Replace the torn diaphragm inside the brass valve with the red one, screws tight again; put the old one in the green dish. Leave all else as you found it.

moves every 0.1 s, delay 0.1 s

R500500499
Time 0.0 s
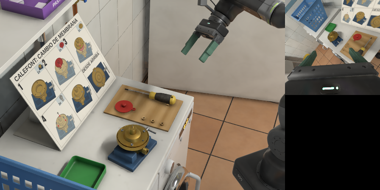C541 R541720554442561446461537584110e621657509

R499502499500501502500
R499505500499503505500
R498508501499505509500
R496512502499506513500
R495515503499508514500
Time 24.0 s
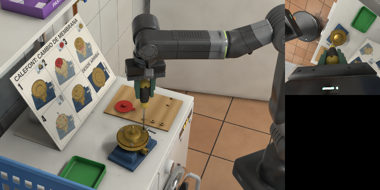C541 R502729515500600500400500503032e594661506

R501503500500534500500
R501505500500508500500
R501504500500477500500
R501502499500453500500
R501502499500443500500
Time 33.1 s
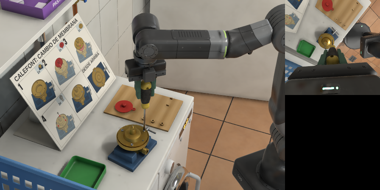C541 R503728515500600500600500508032e594661506

R501499499500559500500
R501499499500560500500
R501500499500560500500
R501500500500559500500
R501499500500559500500
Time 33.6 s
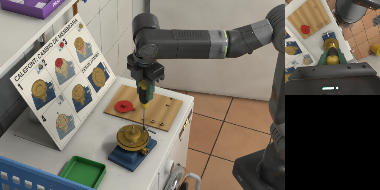C541 R503728515500600499550500414032e594661506

R500499500500559500500
R500499499500559500500
R501499499500559500500
R501499500500560500500
R501499500500560500500
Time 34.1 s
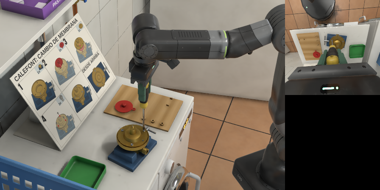C541 R503728515500600500444500417032e594661506

R500499500500559500500
R501499500500559500500
R501499500500559500500
R501500500500555501500
R501503500500535501500
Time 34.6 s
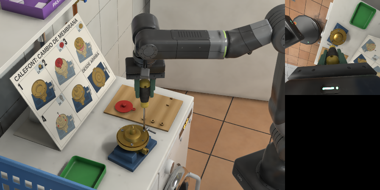C541 R502728515500600500401500513032e594661506

R501505500500508500500
R501504500500477500500
R501502499500453500500
R501501499500442500500
R501501499500440500500
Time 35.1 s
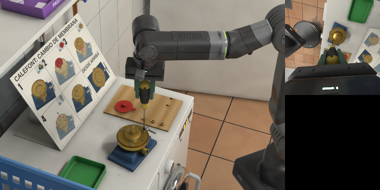C541 R503730515500600500401500487032e594661506

R501501500500440500500
R501501500500440500500
R501501500500440500500
R501501499500440500500
R501501499500440500500
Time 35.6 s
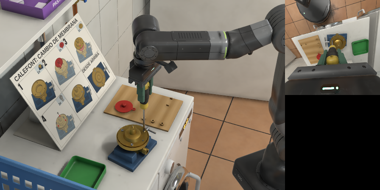C541 R503730515500600500469500405032e594661506

R501501499500440500500
R501501500499439500500
R501501500499439500500
R501501500499440500500
R501501499500440500500
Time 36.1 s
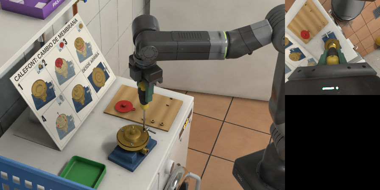C541 R503730516500600500572500431032e594661506

R501501499500440500500
R501501500499440500500
R501501500499440500500
R501501500499440500500
R501501499500440500500
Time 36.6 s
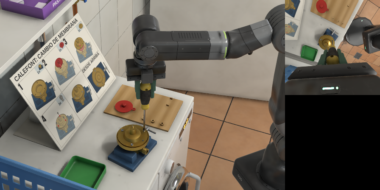C541 R503730516500600500594500535032e594661506

R501501499500440500500
R500501499500439500500
R500501500499443499500
R501501500499465499500
R501501500499487500500
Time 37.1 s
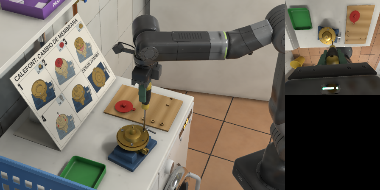C541 R503730516500600501516499599032e594661506

hold
hold
R501498499500500500500
R501495499500504500500
R501494500500523500500
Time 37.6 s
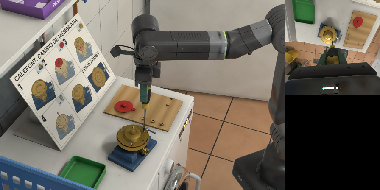C541 R503729516500600500513500599032e594661506

R501497500500544500500
R501499500500554500500
R502499499500555500500
R502499499500555500500
R501499500500556500500
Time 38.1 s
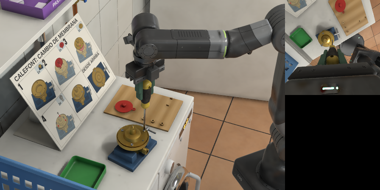C541 R503728516500600500588500547032e594661506

R501499500500556500500
R501499499501555500500
R501499499501555500500
R501500499500556500500
R501500500500556500500
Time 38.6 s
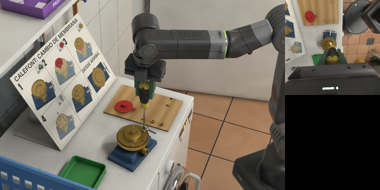C541 R503728515500600500584500446032e594661506

R501499500500555500500
R501499499500555500500
R501499499500556500500
R501499499500556500500
R501499500500552501500
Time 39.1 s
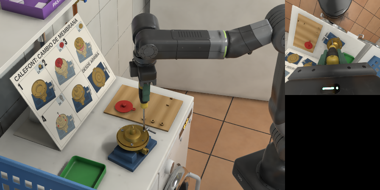C541 R503728515501600500495500400032e594661506

R501502500500532501500
R501505500500507500500
R501505500500479500500
R501502499500456500500
R501502499500446500500
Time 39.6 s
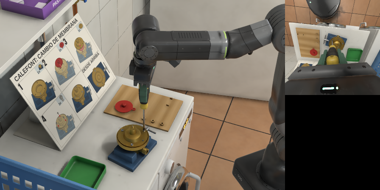C541 R503730515500600500500500400032e594661506

R501501499499444500500
R501501500499444500500
R501501499499444500500
R501501499499444500500
R501501499499444500500
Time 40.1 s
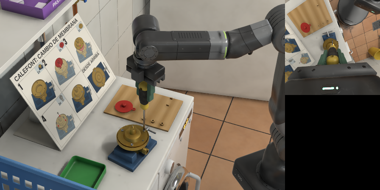C541 R503729515500600500586500450032e594661506

R501501500499444500500
R501501500500444500500
R501501499500444500500
R501501499500444500500
R501501500499443500500
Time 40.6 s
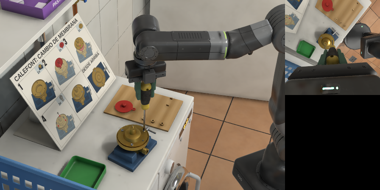C541 R503729516500600501587500549032e594661506

R501501500499447500500
R501501500500467500500
R501501499500488500500
hold
hold
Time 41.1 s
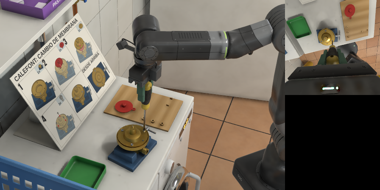C541 R503729516500600500552500585032e594661506

R501497500
R501493500500504500500
R501491499500523500500
R502493498500543500500
R503496497500552500500
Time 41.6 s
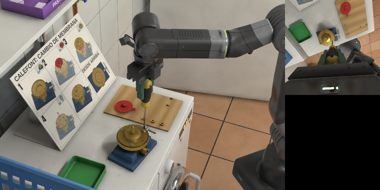C541 R503727515500600500578500563032e595661506

R503498495500554500500
R503499493500554500500
R503499492500554500500
R502499491500554500500
R502499490500554500500
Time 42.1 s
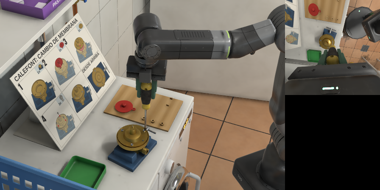C541 R504726512500600500594500467032e596660505

R501499489500555500500
R499499489500555500500
R497500489499554500500
R496500489499554500500
R495499490500554500500
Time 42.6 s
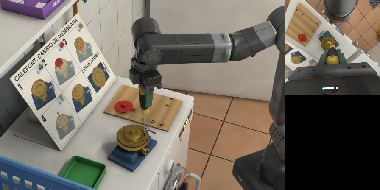C541 R503727506500600499520499402032e595661504

R494499490500555500500
R493499491500555500500
R492499493500554500500
R491499494500554500500
R491499496500554501500
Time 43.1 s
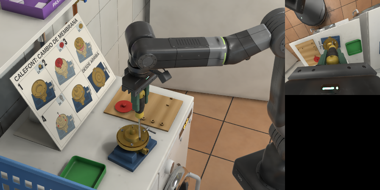C541 R498727501500600500426500432032e590662502

R492499497500554501500
R493500498500555500500
R494499499500555500500
R495499500500554500500
R497499500500554500500
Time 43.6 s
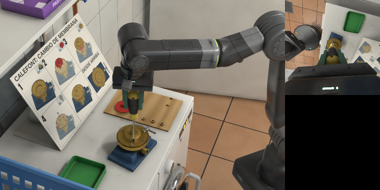C541 R494726500500600500404500528032e586663501

R498500500500554500500
R500503501501554501500
R501507501501551501500
R502505500500532500500
hold
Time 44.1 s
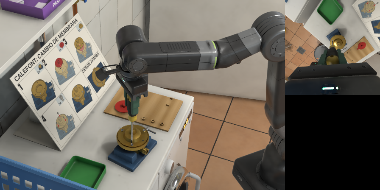C541 R493729501500600500461500592032e585664501

R501499500500502500500
hold
hold
R502503500
R502506500500496500500
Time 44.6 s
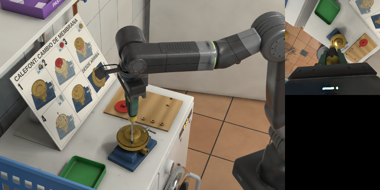C541 R493730501500600501462499593032e585664501

R501504500500476500500
R501502500500456500500
R501502500500446500500
R501502500500444500500
R500501499500444499500
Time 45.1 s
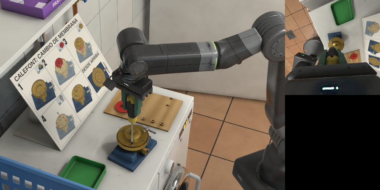C541 R493730501499600500409499542032e586664501

R500501499500444499500
R501501499500444500500
R501501500499444500500
R501501500499444500500
R501501499500444500500
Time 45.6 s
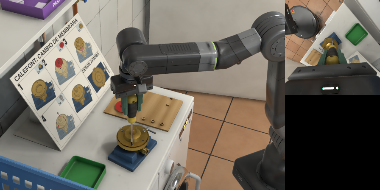C541 R493730501500600500419500442032e585664501

R501501499500444500500
R501501499500444500500
R501501499499444500500
R501501499499443500500
R501501499499443500500
